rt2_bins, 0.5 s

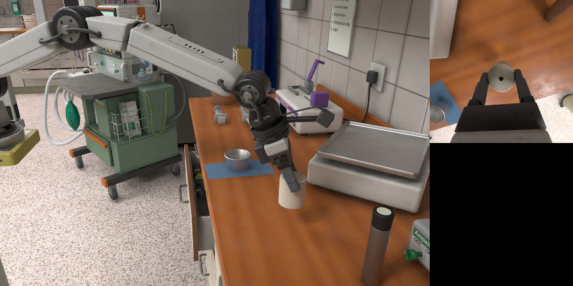R 767 -251 1011, 41 -10 -91, -24 -97 0, 46. Camera 567 -825 1337, 8 92 -39, 100 -10 -2

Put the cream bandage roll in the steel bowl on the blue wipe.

0 107 213 129 128 128 128 106
